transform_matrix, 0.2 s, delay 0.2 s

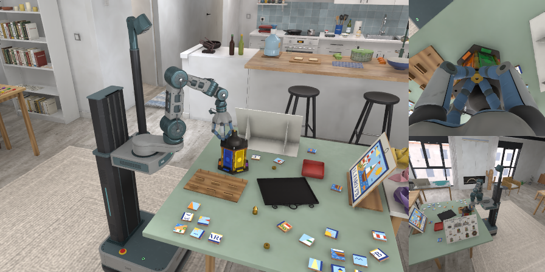R 434 255 975, 10 -2 -99, 95 30 9, 18, tips 0 -18 156, 18 0 156, 0 19 156, -18 0 156. Base. Camera 950 -1283 1801, -34 82 -45, 92 38 0
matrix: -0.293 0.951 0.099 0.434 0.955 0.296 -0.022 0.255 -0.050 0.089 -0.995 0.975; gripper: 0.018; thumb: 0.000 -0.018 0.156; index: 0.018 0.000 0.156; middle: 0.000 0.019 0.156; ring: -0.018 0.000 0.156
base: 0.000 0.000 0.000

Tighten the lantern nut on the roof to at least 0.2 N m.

matrix: -0.187 0.977 0.103 0.434 0.982 0.190 -0.021 0.255 -0.040 0.097 -0.994 0.975; gripper: 0.023; thumb: 0.000 -0.021 0.156; index: 0.022 0.000 0.157; middle: 0.000 0.022 0.156; ring: -0.021 0.000 0.156
